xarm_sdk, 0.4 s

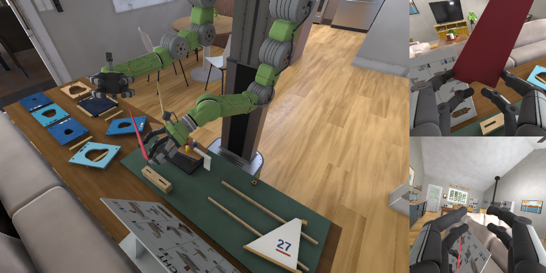R 663 -47 1177, 43 85 31, 84 -50 20, 37, tips 18 -26 147, 18 27 147, -18 26 146, -18 -26 146. L 672 51 973, 89 -27 -36, -34 -93 -14, 79, tips 19 47 146, 18 -48 146, -18 -14 143, -18 14 143. Base. Camera 878 447 1452, -56 -45 -70, -62 79 -1
right.set_servo_cartesian([663.4, -47.2, 1177.1, 32.8, -68.1, -151.9])
right.set_gripper_position(247)
right.move_thumb(18.3, -26.1, 146.7)
right.move_index(18.4, 26.6, 147.1)
right.move_middle(-18.4, 25.8, 146.4)
right.move_ring(-18.4, -26.1, 146.5)
left.set_servo_cartesian([671.8, 51.1, 973.0, -158.0, -67.4, -40.7])
left.set_gripper_position(531)
left.move_thumb(18.7, 47.2, 146.3)
left.move_index(18.4, -47.6, 146.4)
left.move_middle(-18.4, -13.7, 142.8)
left.move_ring(-18.4, 14.1, 143.0)
base.move(0.0, 0.0, 0.0)

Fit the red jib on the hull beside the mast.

right.set_servo_cartesian([652.1, -43.9, 1162.6, 10.9, -78.4, -122.6])
right.set_gripper_position(248)
right.move_index(18.4, 27.0, 147.0)
right.move_middle(-18.4, 25.6, 147.0)
right.move_ring(-18.4, -26.2, 146.4)
left.set_servo_cartesian([671.7, 51.2, 973.1, -158.0, -67.4, -40.8])
left.set_gripper_position(433)
left.move_thumb(18.7, 32.9, 145.4)
left.move_index(18.4, -26.8, 144.4)
left.move_middle(-18.4, -13.5, 142.7)
left.move_ring(-18.4, 13.8, 142.9)
